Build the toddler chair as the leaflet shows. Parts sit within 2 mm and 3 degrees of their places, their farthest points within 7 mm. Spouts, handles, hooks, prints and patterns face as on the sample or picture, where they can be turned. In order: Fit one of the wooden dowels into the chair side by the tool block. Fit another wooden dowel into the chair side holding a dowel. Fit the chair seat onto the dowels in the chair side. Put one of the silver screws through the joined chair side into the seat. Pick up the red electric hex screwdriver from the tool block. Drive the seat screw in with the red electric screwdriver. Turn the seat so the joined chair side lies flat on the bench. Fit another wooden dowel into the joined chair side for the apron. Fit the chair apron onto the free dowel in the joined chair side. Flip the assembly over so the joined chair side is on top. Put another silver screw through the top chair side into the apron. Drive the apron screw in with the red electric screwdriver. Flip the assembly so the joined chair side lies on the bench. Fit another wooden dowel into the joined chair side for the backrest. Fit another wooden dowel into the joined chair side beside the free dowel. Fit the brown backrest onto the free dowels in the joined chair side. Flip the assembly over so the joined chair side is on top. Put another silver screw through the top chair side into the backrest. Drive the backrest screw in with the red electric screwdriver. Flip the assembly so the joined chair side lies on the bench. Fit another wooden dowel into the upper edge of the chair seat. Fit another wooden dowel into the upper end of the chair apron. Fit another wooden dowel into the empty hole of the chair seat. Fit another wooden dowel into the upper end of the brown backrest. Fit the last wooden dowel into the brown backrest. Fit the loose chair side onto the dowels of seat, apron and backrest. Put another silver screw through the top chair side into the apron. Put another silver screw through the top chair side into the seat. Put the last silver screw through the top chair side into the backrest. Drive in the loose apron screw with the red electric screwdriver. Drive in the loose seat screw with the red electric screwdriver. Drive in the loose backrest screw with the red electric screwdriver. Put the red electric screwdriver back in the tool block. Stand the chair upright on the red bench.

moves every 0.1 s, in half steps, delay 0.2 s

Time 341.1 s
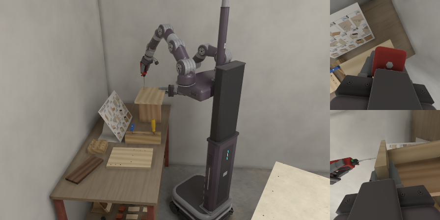C527 R486720776401500511500600501022e559655756 L455675772470591530567498574046e501582706

L498504499
L497502501
L499502502
L500502500
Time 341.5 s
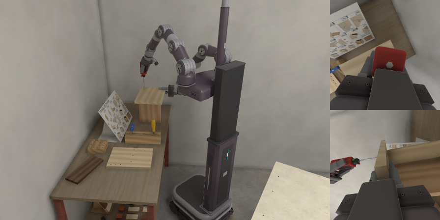C527 R486720776401500511500600501022e559655756 L454677773470591530567498574046e501583707

L501502498
L502502497
L502502497
L502502497
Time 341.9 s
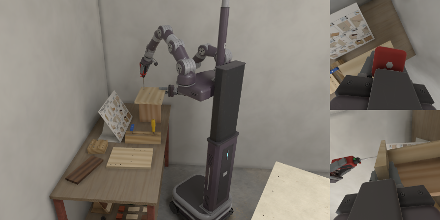C527 R486720776401500511500600501022e559655756 L453678774470591530567498574046e500584707

L502504497
hold
hold
L502506497
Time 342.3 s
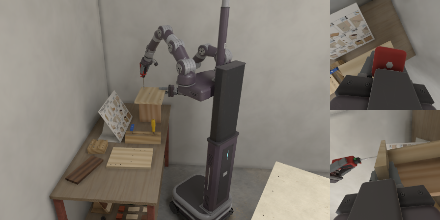C527 R486720776401500511500600501022e559655756 L453678774470590530567498574046e500584708

hold
hold
L501508496
hold
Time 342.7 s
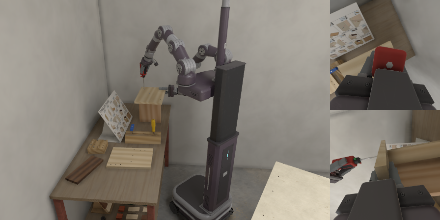C527 R486720776401500511500600501022e559655756 L454678774470590530567497574046e500584708

hold
L501508496
hold
hold
